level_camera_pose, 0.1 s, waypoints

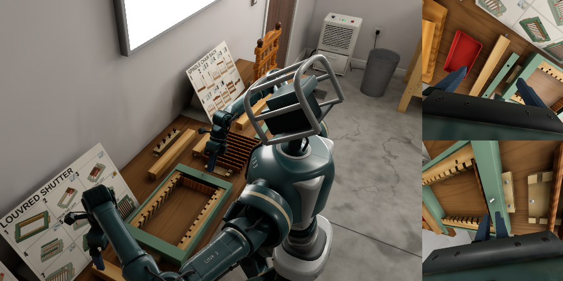R 23 988 1048, -20 90 -38, 41 43 80, 13. L -269 889 604, 0 100 0, 21 0 98, 110. Base. Camera 1075, 2 63 78, 100 -3 0
R506747512480590462541543580013 L433722401500600500521500598110 B500500500

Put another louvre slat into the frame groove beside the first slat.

R509746517484593468543536583013 B499500500
